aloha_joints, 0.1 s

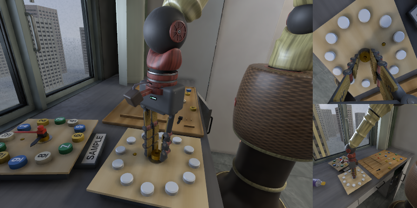R joints -54 38 31 73 0 38 161, 409 528 68, 0 0 -100, 96 -29 0, 27. Torso joints 263. Base. Camera 300 835 334, 33 -86 -39, -92 -38 5
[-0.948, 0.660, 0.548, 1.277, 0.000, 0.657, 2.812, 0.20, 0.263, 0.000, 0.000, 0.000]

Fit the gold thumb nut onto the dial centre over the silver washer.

[-0.950, 0.662, 0.547, 1.274, 0.001, 0.659, 2.916, 0.00, 0.263, 0.000, 0.000, 0.000]
